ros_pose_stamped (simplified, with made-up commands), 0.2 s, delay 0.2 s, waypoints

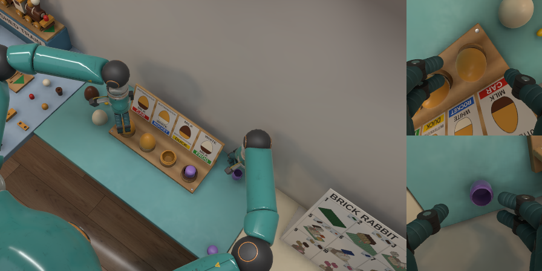R 618 -263 72, 5 -3 -100, 31 95 -1, 55, tips 0 -38 146, 12 34 147, -12 34 147. L 512 141 109, 0 0 -100, 64 77 0, 68, tips 0 43 145, 12 -42 146, -12 -42 146. Base. Camera 102 -298 1216, 42 16 -89, 58 -80 13
right_pose: {position: {x: 0.6178, y: -0.2632, z: 0.0717}, orientation: {x: 0.157, y: 0.987, z: -0.008, w: 0.027}}
right_gripper: {position: 0.0548}
right_thumb: {thumb_x: 0.0000, thumb_y: -0.0381, thumb_z: 0.1456}
right_index: {index_x: 0.0115, index_y: 0.0340, index_z: 0.1466}
right_middle: {middle_x: -0.0115, middle_y: 0.0337, middle_z: 0.1465}
left_pose: {position: {x: 0.5116, y: 0.1413, z: 0.1091}, orientation: {x: 0.339, y: 0.941, z: 0.000, w: 0.001}}
left_gripper: {position: 0.0677}
left_thumb: {thumb_x: 0.0000, thumb_y: 0.0430, thumb_z: 0.1455}
left_index: {index_x: 0.0115, index_y: -0.0419, index_z: 0.1464}
left_middle: {middle_x: -0.0115, middle_y: -0.0418, middle_z: 0.1464}
base: {forward: 0.0000, left: 0.0000, turn_left: 0.000}

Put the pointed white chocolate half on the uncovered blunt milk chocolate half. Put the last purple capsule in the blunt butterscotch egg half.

right_pose: {position: {x: 0.6209, y: -0.2557, z: 0.0751}, orientation: {x: 0.145, y: 0.989, z: -0.005, w: 0.027}}
right_gripper: {position: 0.0531}
right_thumb: {thumb_x: 0.0000, thumb_y: -0.0346, thumb_z: 0.1451}
right_index: {index_x: 0.0115, index_y: 0.0335, index_z: 0.1465}
right_middle: {middle_x: -0.0115, middle_y: 0.0338, middle_z: 0.1469}
left_pose: {position: {x: 0.5022, y: 0.2217, z: 0.0801}, orientation: {x: 0.339, y: 0.941, z: 0.000, w: 0.001}}
left_gripper: {position: 0.0681}
left_index: {index_x: 0.0115, index_y: -0.0420, index_z: 0.1464}
left_middle: {middle_x: -0.0115, middle_y: -0.0420, middle_z: 0.1464}
base: {forward: -0.0008, left: -0.0001, turn_left: 0.000}
